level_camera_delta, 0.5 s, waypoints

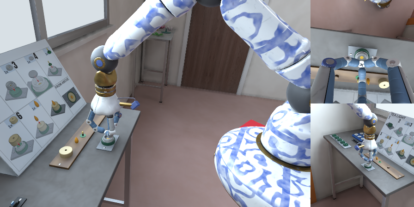R -123 445 589, 0 100 1, -53 1 -85, 14, tips 0 -16 133, 11 7 133, -13 7 132. Camera 487, 4 48 88, 100 -8 0

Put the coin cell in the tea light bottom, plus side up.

R502517500500500500486t500511493i489492491m512491490
